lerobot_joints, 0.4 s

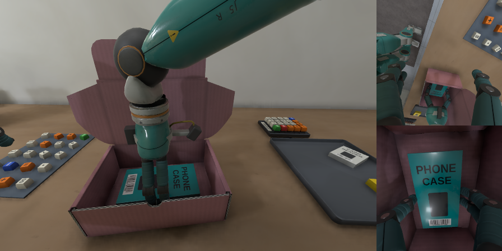R joints 97 17 -100 81 -85 64 75, 414 60 29, 1 -1 -100, -99 -13 -1, 82, tips 0 -52 146, 12 47 147, -12 47 147. L joints 38 91 -35 131 -86 71 70, 327 286 144, 8 -23 -97, 94 34 -1, 126, tips 0 75 145, 12 -74 147, -12 -74 147. Torso joints 489. Base. Head 0 28. Camera 199 0 275, 88 0 -47, 0 -100 0
{"right_j1.pos": 97.3, "right_j2.pos": 17.3, "right_j3.pos": -100.0, "right_j4.pos": 81.0, "right_j5.pos": -85.1, "right_j6.pos": 63.7, "right_j7.pos": 74.5, "right_grip.pos": 65, "right_thumb_x.pos": 0.0, "right_thumb_y.pos": -51.7, "right_thumb_z.pos": 145.6, "right_index_x.pos": 11.5, "right_index_y.pos": 46.8, "right_index_z.pos": 146.6, "right_middle_x.pos": -11.5, "right_middle_y.pos": 47.0, "right_middle_z.pos": 146.8, "left_j1.pos": 38.5, "left_j2.pos": 90.7, "left_j3.pos": -35.2, "left_j4.pos": 130.6, "left_j5.pos": -85.5, "left_j6.pos": 71.2, "left_j7.pos": 70.2, "left_grip.pos": 100, "left_thumb_x.pos": 0.0, "left_thumb_y.pos": 75.1, "left_thumb_z.pos": 145.3, "left_index_x.pos": 11.5, "left_index_y.pos": -73.5, "left_index_z.pos": 146.6, "left_middle_x.pos": -11.5, "left_middle_y.pos": -73.6, "left_middle_z.pos": 146.7, "t1.pos": 489.1, "forward.pos": 0.0, "left.pos": 0.0, "turn_left.pos": 0.0, "pan.pos": 0.1, "tilt.pos": 28.0}

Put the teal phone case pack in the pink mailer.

{"right_j1.pos": 97.3, "right_j2.pos": 17.3, "right_j3.pos": -100.0, "right_j4.pos": 81.0, "right_j5.pos": -85.0, "right_j6.pos": 63.7, "right_j7.pos": 74.5, "right_grip.pos": 72, "right_thumb_x.pos": 0.0, "right_thumb_y.pos": -56.5, "right_thumb_z.pos": 145.6, "right_index_x.pos": 11.5, "right_index_y.pos": 51.6, "right_index_z.pos": 146.6, "right_middle_x.pos": -11.5, "right_middle_y.pos": 51.8, "right_middle_z.pos": 146.8, "left_j1.pos": 38.5, "left_j2.pos": 90.7, "left_j3.pos": -35.2, "left_j4.pos": 130.6, "left_j5.pos": -85.6, "left_j6.pos": 71.2, "left_j7.pos": 70.2, "left_grip.pos": 100, "left_thumb_x.pos": 0.0, "left_thumb_y.pos": 75.0, "left_thumb_z.pos": 145.3, "left_index_x.pos": 11.5, "left_index_y.pos": -73.9, "left_index_z.pos": 146.4, "left_middle_x.pos": -11.5, "left_middle_y.pos": -74.0, "left_middle_z.pos": 146.6, "t1.pos": 489.1, "forward.pos": 0.0, "left.pos": 0.0, "turn_left.pos": 0.0, "pan.pos": 0.1, "tilt.pos": 28.0}
